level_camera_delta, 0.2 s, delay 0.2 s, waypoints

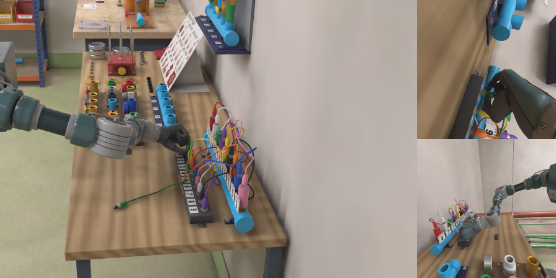R -19 876 1668, 83 50 -26, 31 -3 95, 0, tips 15 38 105, 18 61 109, 7 45 63, -10 44 55, -22 42 50. Base. Camera 915, 2 44 90, 100 -5 0

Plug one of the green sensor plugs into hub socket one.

R501498501498500501500t506521485i507473481m500500499r500500500l500500500 B500500500
